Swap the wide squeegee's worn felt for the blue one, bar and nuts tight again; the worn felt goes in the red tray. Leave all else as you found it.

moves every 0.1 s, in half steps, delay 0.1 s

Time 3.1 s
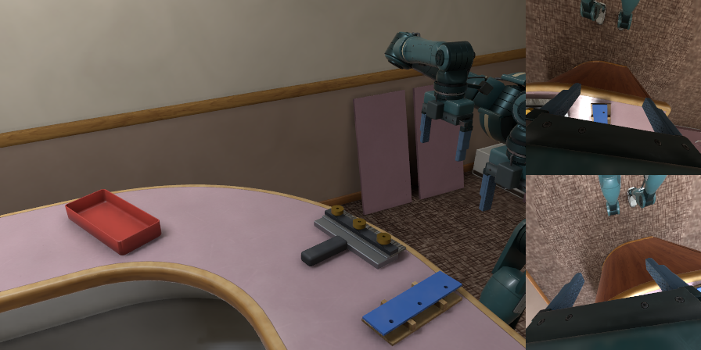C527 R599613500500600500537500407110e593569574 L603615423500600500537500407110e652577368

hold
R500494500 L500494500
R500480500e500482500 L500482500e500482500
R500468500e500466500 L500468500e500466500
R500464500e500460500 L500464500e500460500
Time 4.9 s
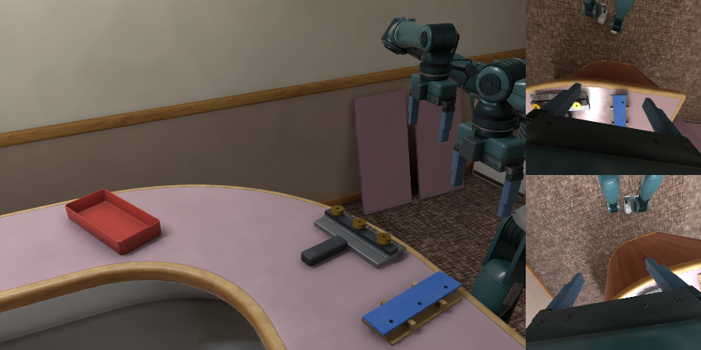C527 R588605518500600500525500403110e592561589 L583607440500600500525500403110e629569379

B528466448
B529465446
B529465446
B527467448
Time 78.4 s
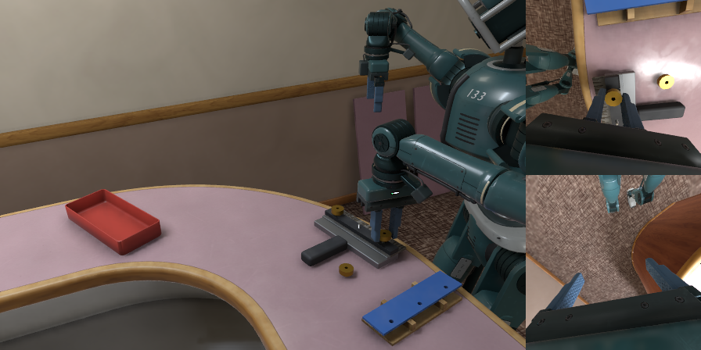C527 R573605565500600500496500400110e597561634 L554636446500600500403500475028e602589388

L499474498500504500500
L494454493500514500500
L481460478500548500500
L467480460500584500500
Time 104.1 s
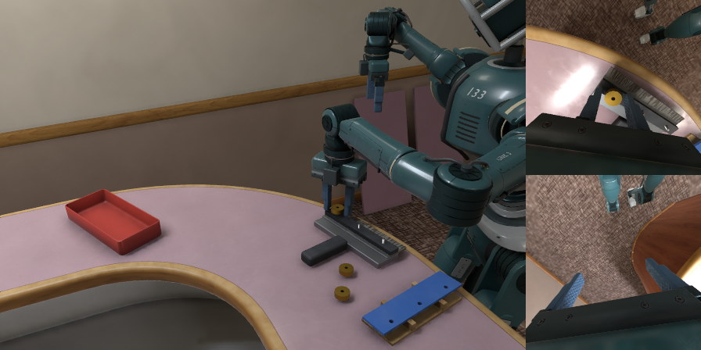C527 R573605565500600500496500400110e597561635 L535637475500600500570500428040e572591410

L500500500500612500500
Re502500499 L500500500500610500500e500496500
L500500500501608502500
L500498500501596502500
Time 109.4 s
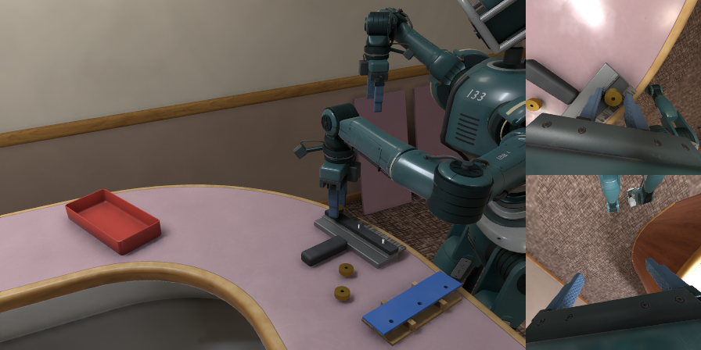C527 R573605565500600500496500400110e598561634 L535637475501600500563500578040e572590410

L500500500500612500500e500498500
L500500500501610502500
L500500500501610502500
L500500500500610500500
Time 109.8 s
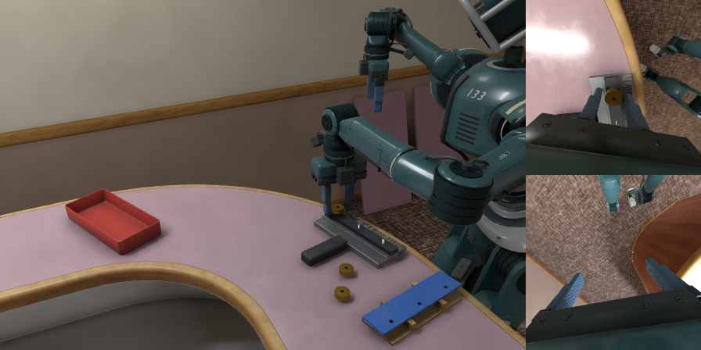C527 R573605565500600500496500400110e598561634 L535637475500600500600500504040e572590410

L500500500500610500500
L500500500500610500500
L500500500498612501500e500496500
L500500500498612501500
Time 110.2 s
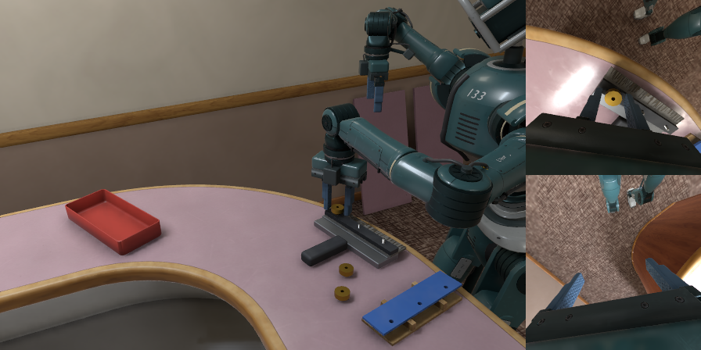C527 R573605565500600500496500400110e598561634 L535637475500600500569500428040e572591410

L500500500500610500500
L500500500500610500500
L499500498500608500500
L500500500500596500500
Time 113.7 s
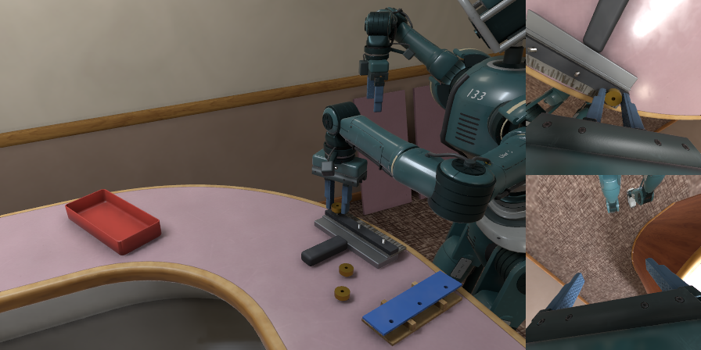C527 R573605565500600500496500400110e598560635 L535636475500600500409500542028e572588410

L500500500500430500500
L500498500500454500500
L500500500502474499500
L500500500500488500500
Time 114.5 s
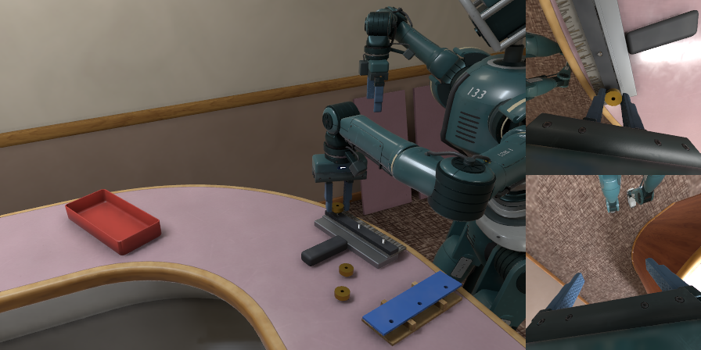C527 R573605565500600500496500400110e598560635 L535636475500600501400500492028e572588410

L496454501500512500500e498472507
L488462508500548500500
L477480513500584500500
L471492515498600501500
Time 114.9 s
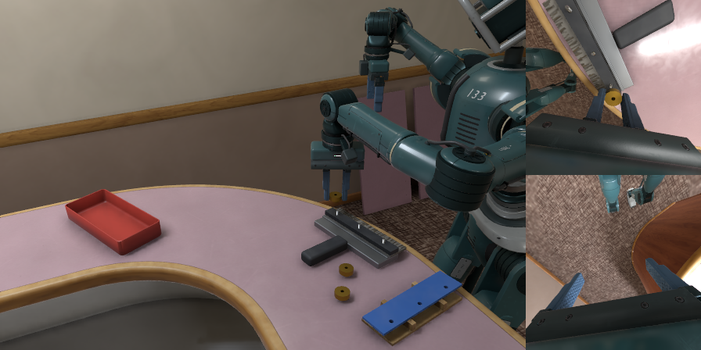C527 R573605565500600500496500400110e598561634 L531628477500600501407500537028e570584413

L471500515498602501500
L471500515500604500500
L471500515501604502500
L470500513501604502500
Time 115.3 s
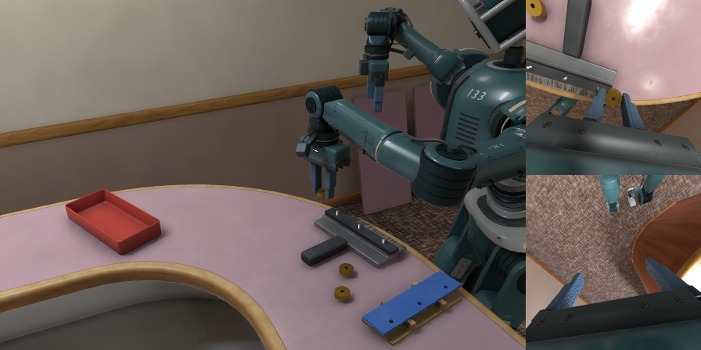C527 R573605565500600500496500400110e598561634 L525628480500600500461500592028e566585418

L471500515501604502500
L471500515501604502500
L471500515499604502500
L471500515499604502500
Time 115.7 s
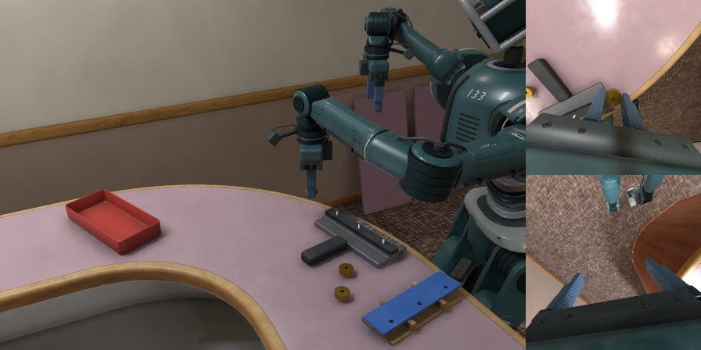C527 R573605565500600500496500400110e598561634 L518629483500600500538500593028e563586424

L471504515500600500500e488496524
L476528511500582500500
L484552509501558502500
L491564505501532502500
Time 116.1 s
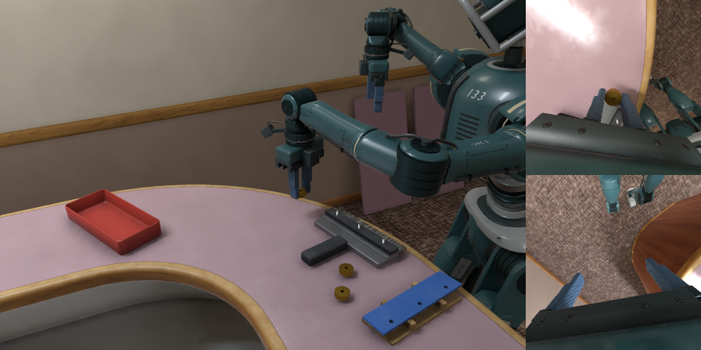C527 R573605565500600500496500400110e598561634 L514635486500600500579500562028e561588428

L498562501
L502546499
L500526500500500500512
hold
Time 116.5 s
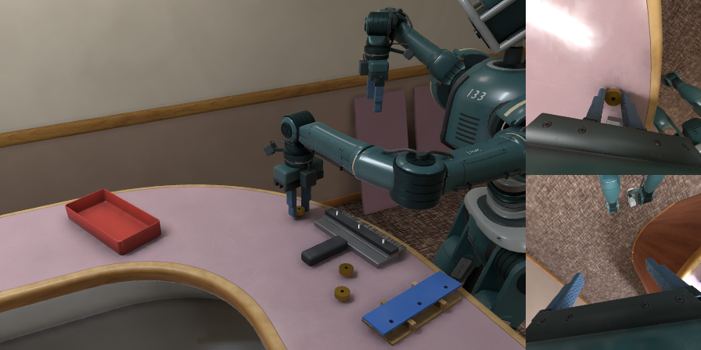C527 R573605565500600500496500400110e598561634 L513645486500600500582500557037e561593427

L500502500
hold
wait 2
L500476500
L502450499
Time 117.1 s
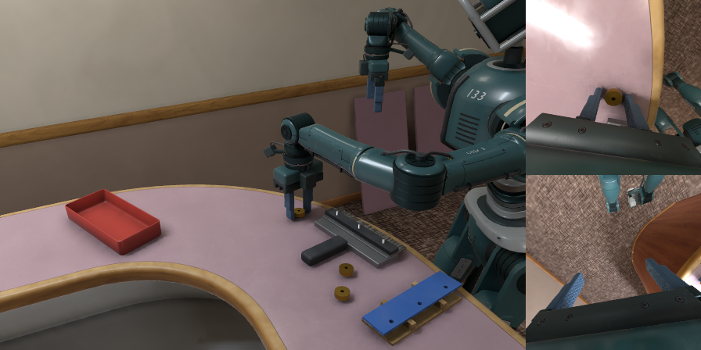C527 R573605565500600500496500400110e598561634 L514645486500600500582500557040e561592427

L512432492500498500500
L528432481500496500500
L550454463500494500500
L571480450500492500500
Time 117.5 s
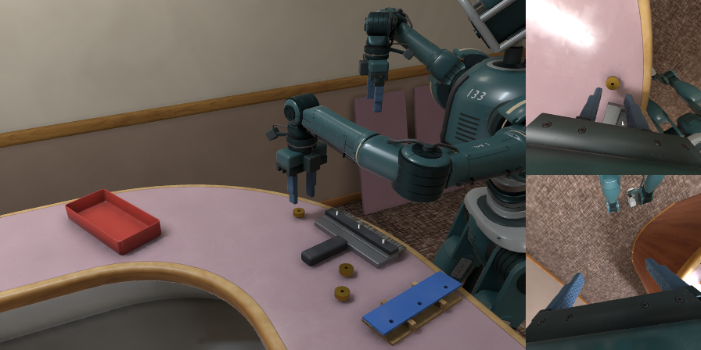C527 R573605565500600500496500400110e598561634 L520630482500600500580500560040e564587422

L581496441499490498500
L585500440499488498500
L583502442499488498500
L578506446499490498500
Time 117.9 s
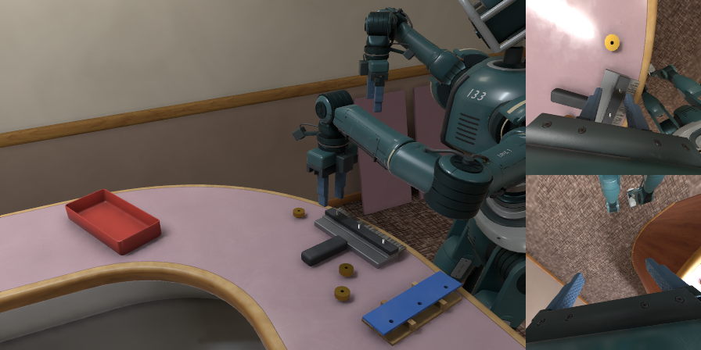C527 R573605565500600500496500400110e598561634 L535629470499600500576500565040e576588406

L555516461
L529524479
L510518493499498498500
L502508499
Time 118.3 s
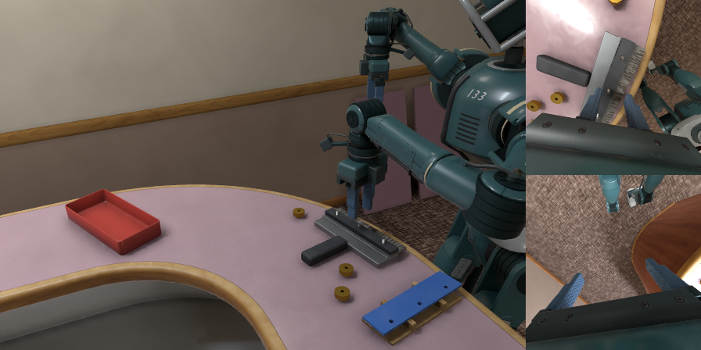C527 R573605565500600500496500400110e598561634 L546633463500600500573500568040e583590399

hold
hold
hold
L498486494502510499500
L495476491502520501500e507486496
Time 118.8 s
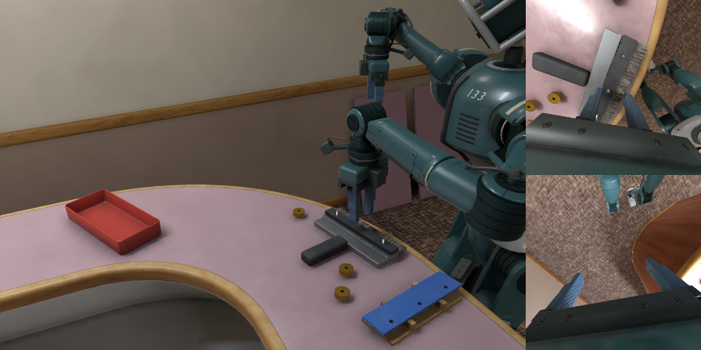C527 R573605565500600500496500400110e598561634 L546632463501600500575499566040e584590399

L495494489501522502500
L495518491500518500500
L498520494
L499506498500502500500
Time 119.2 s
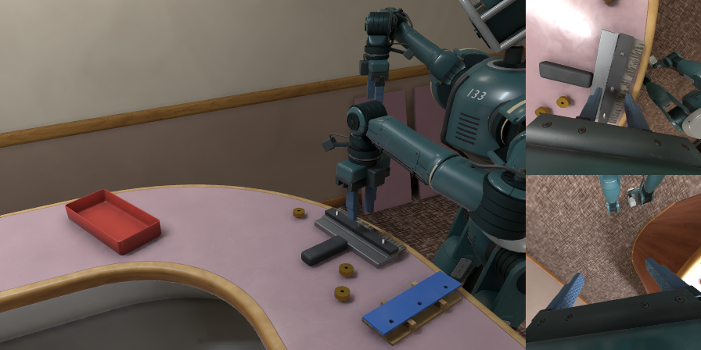C527 R573605565500600500496500400110e598561634 L545633461500600501582499557040e585590398

hold
hold
hold
L500514500
L500528500498502501500
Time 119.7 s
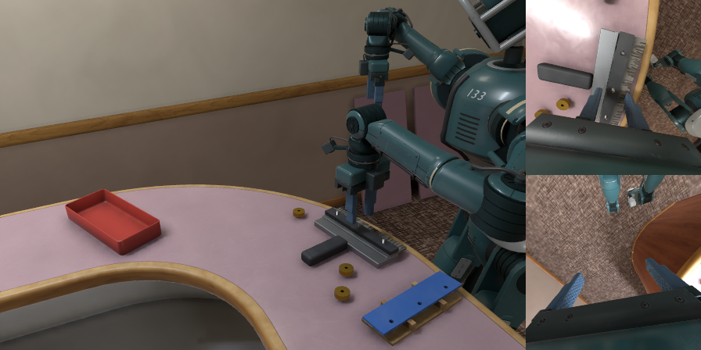C527 R573605565500600500496500400110e598561634 L545633461500600501583499556040e585590398

L500532500
L498528501
L500520500
L500510500
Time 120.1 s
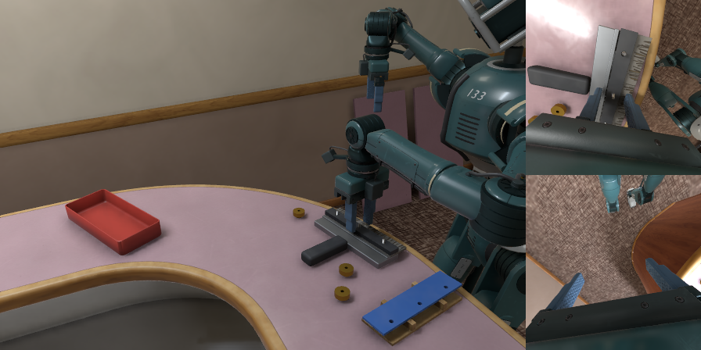C527 R573605565500600500496500400110e598561634 L545640461500600500583500556040e585592398

L500504500
L500502500
L500500500500500500479
L500500500
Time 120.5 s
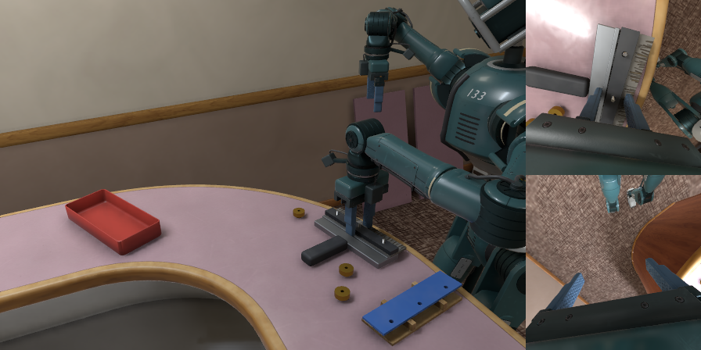C527 R573605565500600500496500400110e598561634 L545641461500600500583500556040e585592398

hold
hold
hold
hold
L500500500500500500494
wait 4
L500490500
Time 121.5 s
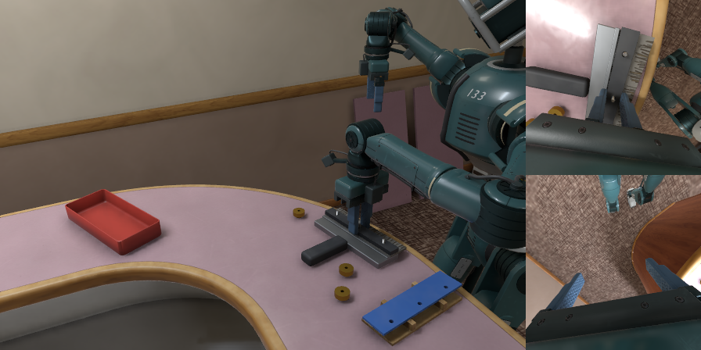C527 R573605565500600500496500400110e598561634 L545641461500600500583500556024e585592398

L500478500
L494454502
L483438507
L453454518
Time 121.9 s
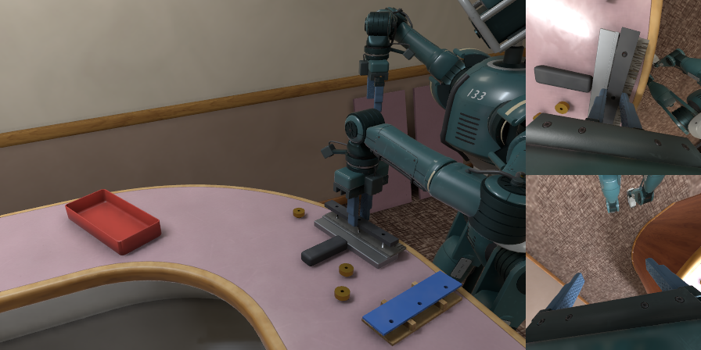C527 R573605565500600500496500400110e598561634 L543632461500600500583500556024e583589399

L422478527
L407492531e443486556
L404498534
L404500534
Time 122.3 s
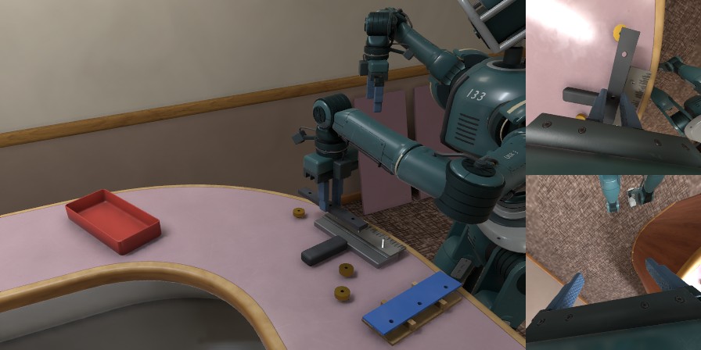C527 R573605565500600500496500400110e598561634 L521629469501600500583499556024e571587411

L405500532
L405502532
L409508531
L430530525
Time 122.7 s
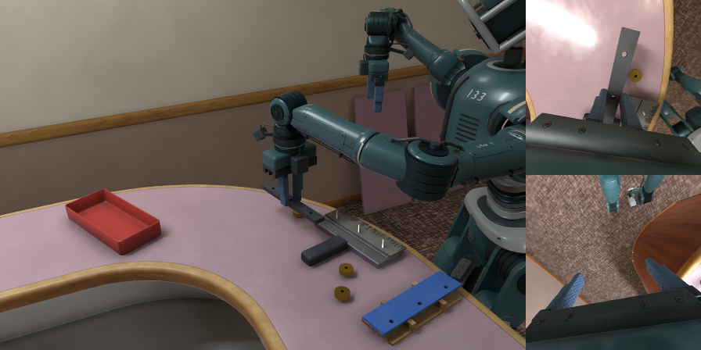C527 R573605565500600500496500400110e598561634 L504630475501600500583499556024e561586428

L454552515
L477562507
L492562502
L500546500
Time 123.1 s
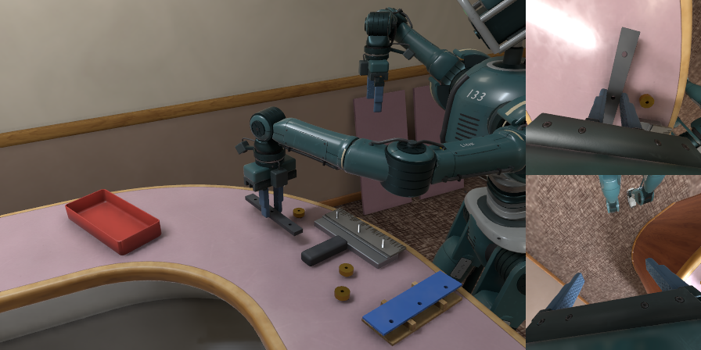C527 R573605565500600500496500400110e598561634 L497642477500600500583500556024e558592434

L500526500500500500516
L499510498
hold
hold
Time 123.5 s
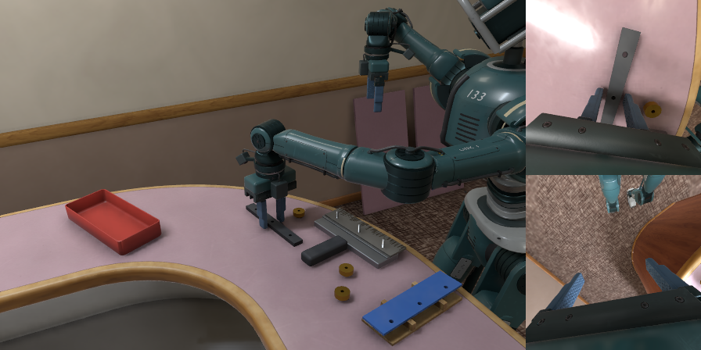C527 R573605565500600500496500400110e598561634 L497646477500600500583500556040e558593434

hold
hold
L500474500
L504448499
L514430498
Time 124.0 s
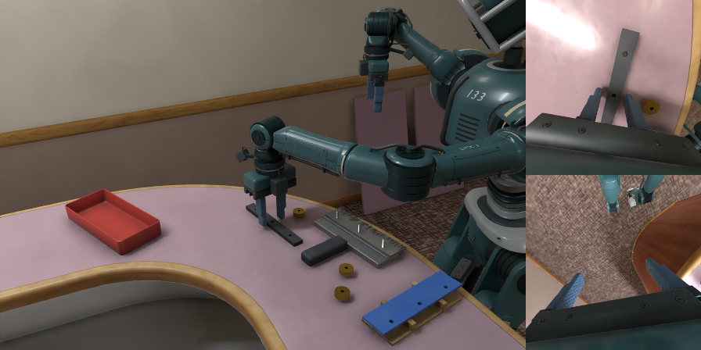C527 R573605565500600500496500400110e598561634 L498638477500600500583500556040e558591434

L531428491500500500505
L559450481499500502500
L586480475499500502503
L598494471499500502500
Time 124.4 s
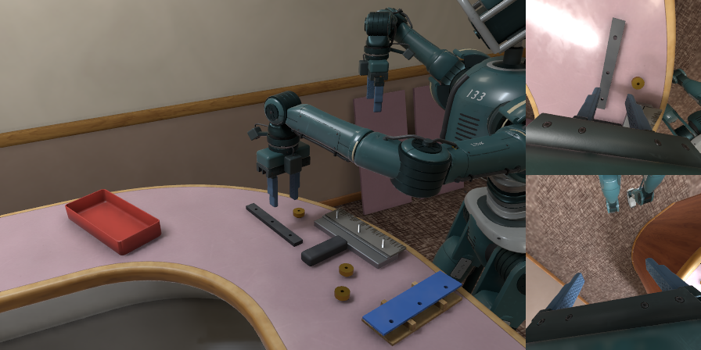C527 R573605565500600500496500400110e598561634 L510629474498600499583502556048e564587422

L599500469499500502503
L602502470498500501500
L602502470498500501504
L600502471498500501500e556500442
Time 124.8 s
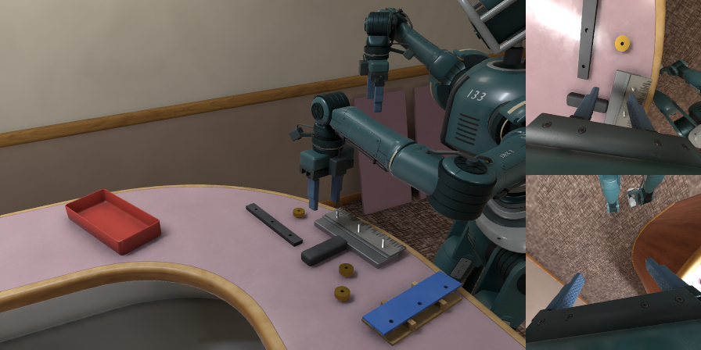C527 R573605565500600500496500400110e598561634 L532629467495600498583505555055e575588407

L594506473498500501500e556496448
L567516480498500501500
L536524489
L513518496
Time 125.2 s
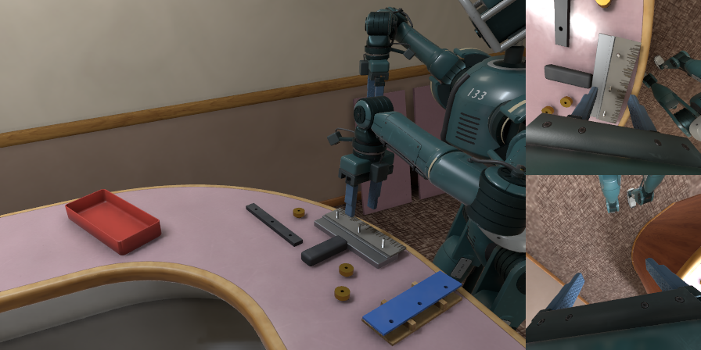C527 R573605565500600500496500400110e598561634 L547632462494600497583507555055e584588399

L504508499
hold
hold
hold
L500518500500498500500
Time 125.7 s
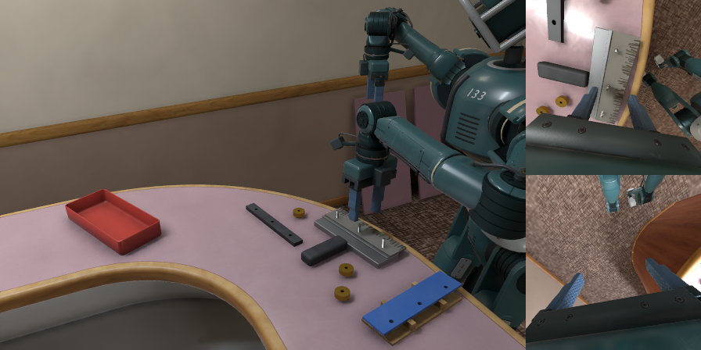C527 R573605565500600500496500400110e598561634 L547633462495600497583506555055e585589398

L498536501
L498542501
L500540500
L500528500
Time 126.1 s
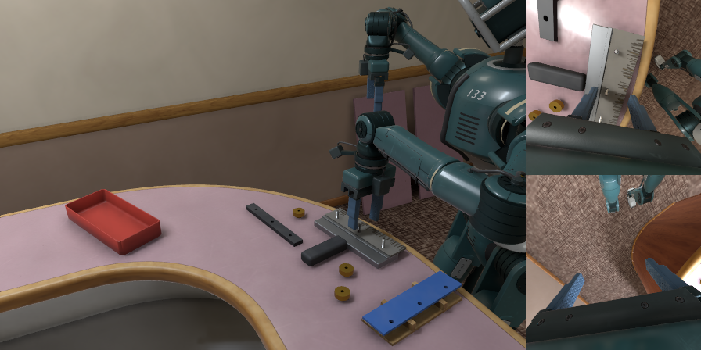C527 R573605565500600500496500400110e598561634 L547641462495600497583506556055e585592398

L500514500
L500506500
hold
hold
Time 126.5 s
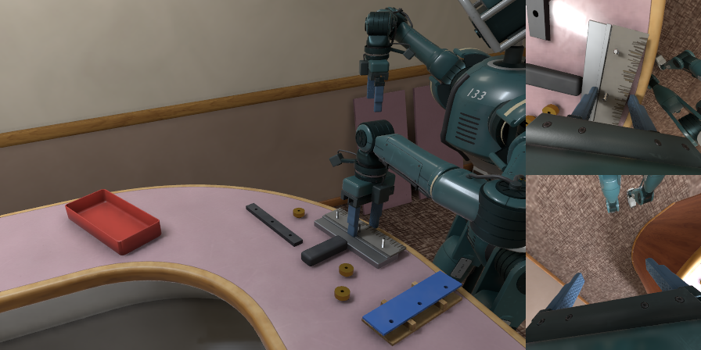C527 R573605565500600500496500400110e598561634 L547642462494600496582507556055e585592398

L500504500500500500497
L500504500500500500496
hold
L502504501501500498497
hold
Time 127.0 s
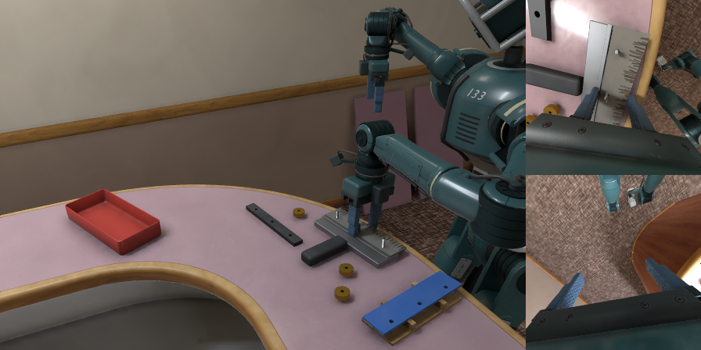C527 R573605565500600500496500400110e598561634 L547642462494600496582508556048e585592398

L502504501501500498497
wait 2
L500504500500500500496
L500504500500500500508
hold
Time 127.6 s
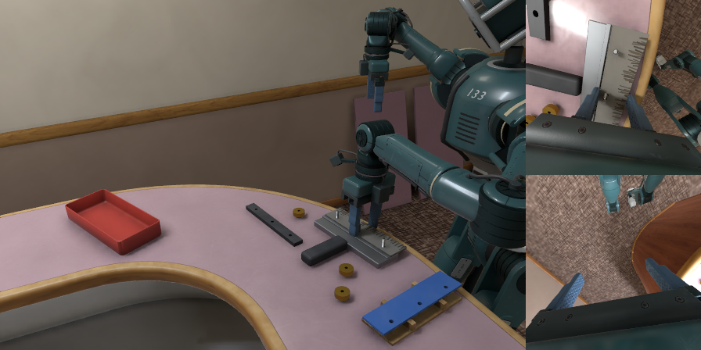C527 R573605565500600500496500400110e598561634 L547642462494600496582508556048e585592398

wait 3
L500496500
L500484500
L500456500
L503436495500498500500
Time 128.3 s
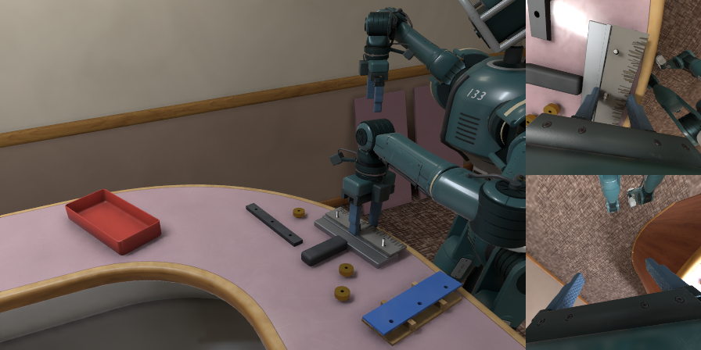C527 R573605565500600500496500400110e598561634 L547638462494600496582507556048e585591398

L506438471500488500500
L512452442500476500500
L518472420501468498500
L521492406501464498500
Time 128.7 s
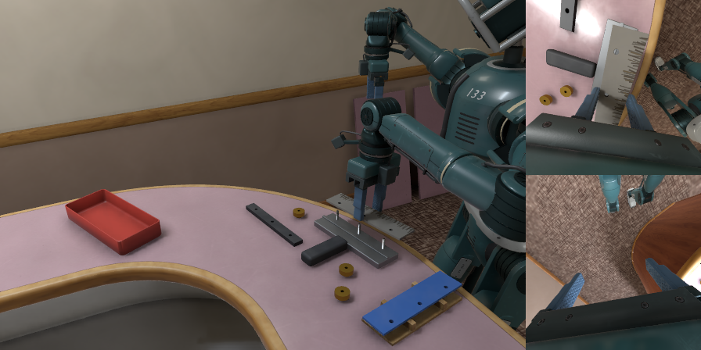C527 R573605565500600500496500400110e598561634 L550627451495600496573506568048e594588393

L520500403500460500500
L520500403498460501500
L520500405499462498500
L520502405499460498500
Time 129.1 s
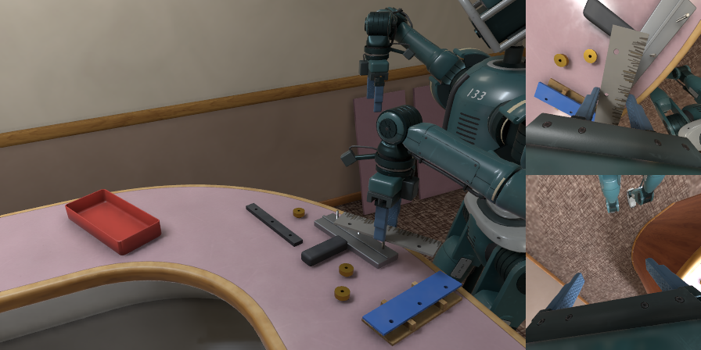C527 R573605565500600500496500400110e598561634 L554627430497600495549506587048e612590385

L520500405500460500500
L522500404500462500500
L520500405500462500500
L519500409498462501500
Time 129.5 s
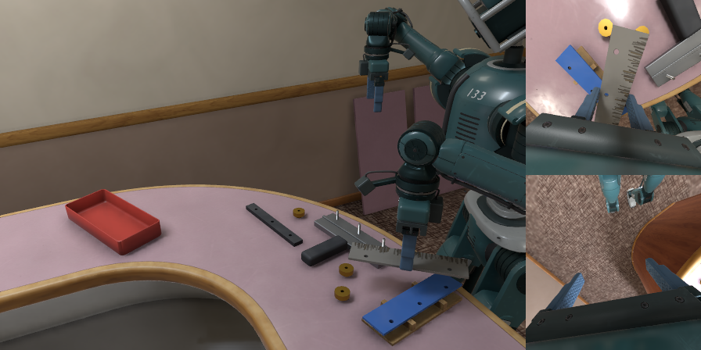C527 R573605565500600500496500400110e598561635 L559627408499600495521505598048e626591383

L516500427498470501500
L510500449500480500500
L505500474500490500500e506506498
hold
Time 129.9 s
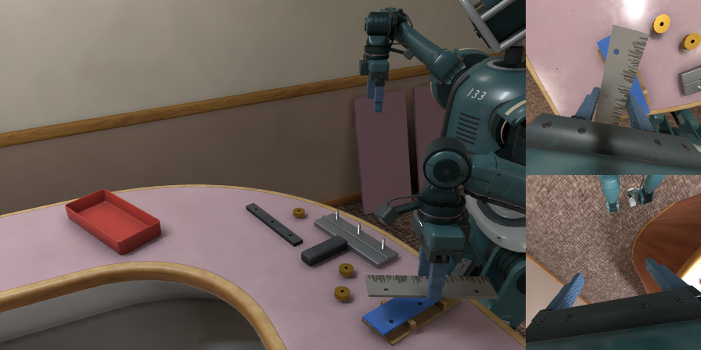C527 R573605565500600500496500400110e598561634 L561627396500600495504505600048e632591383

hold
hold
hold
hold
B503499497
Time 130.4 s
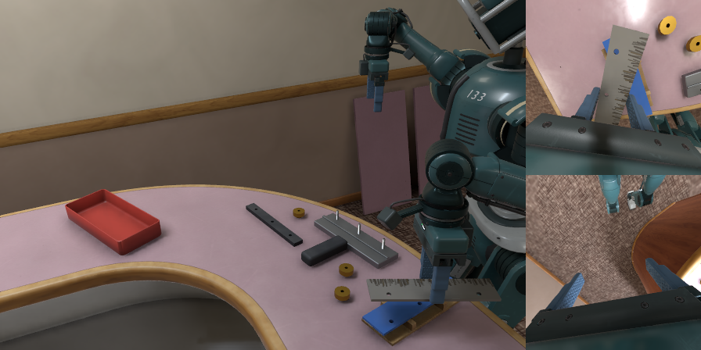C527 R573605565500600500496500400110e598561634 L561627396500600494504506600048e632592383

B510498488
B520495475
L496500501499500498500 B531492462
L495500504 B541488451
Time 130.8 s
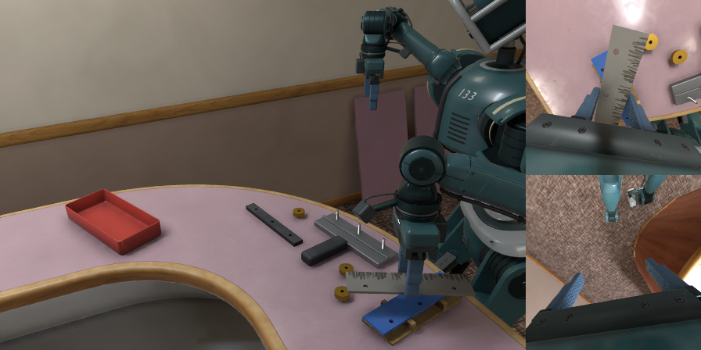C527 R567605574500600500487500401110e598561640 L541627407499600495513505599048e615592386

B549486442
L499500502 B554484435
B558483430
B560482427
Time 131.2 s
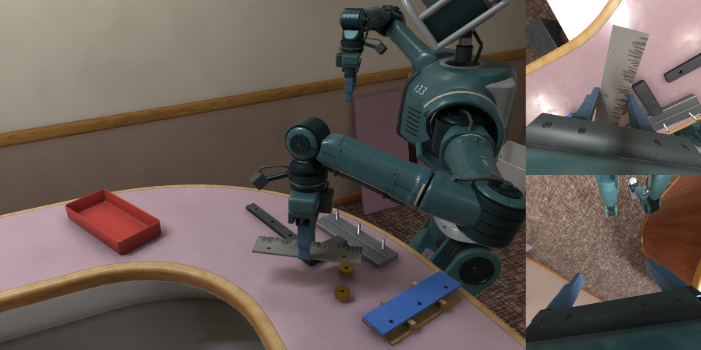C527 R558605595500600500470500405110e600561656 L502627436499600495530506595048e567592404

B561481426
B559482428
B555483433
B549485440
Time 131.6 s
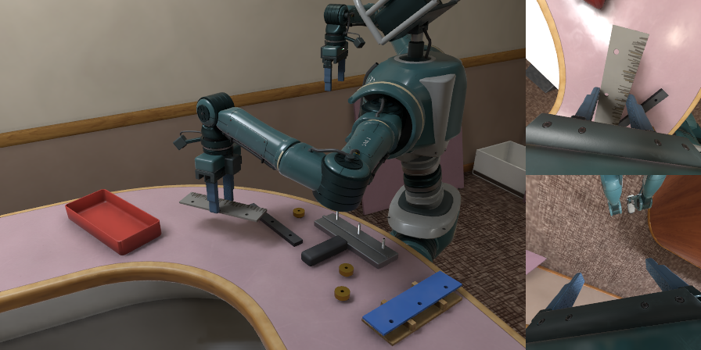C527 R551605624500600500450500414110e607561673 L462627480498600495551506586048e518592435

B542488449
B534491459
B525494470
B514496483
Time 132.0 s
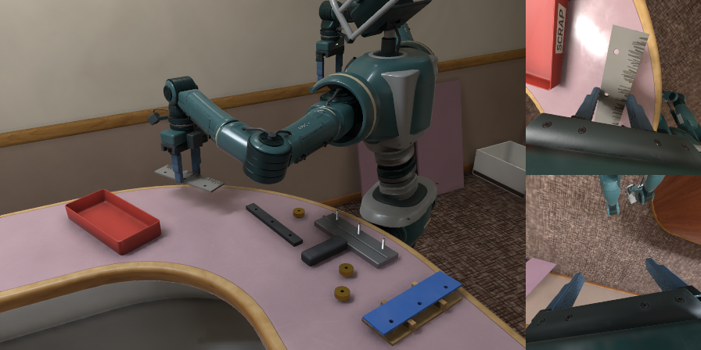C527 R551605641500600500439500421110e612561682 L443627510497600495561506579048e493592458

hold
hold
hold
hold
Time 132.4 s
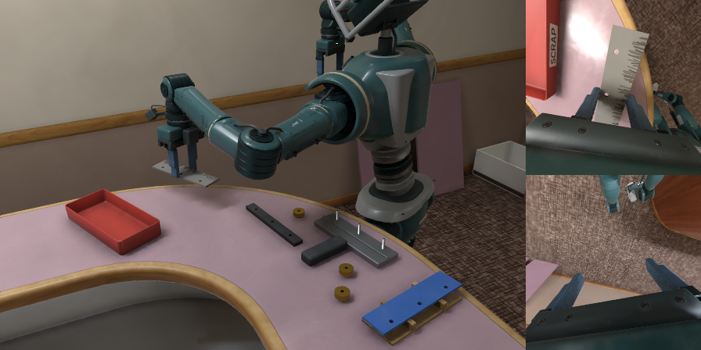C527 R552605641500600500438500422110e613561683 L443627512497600495562506578048e492592459

hold
hold
hold
hold
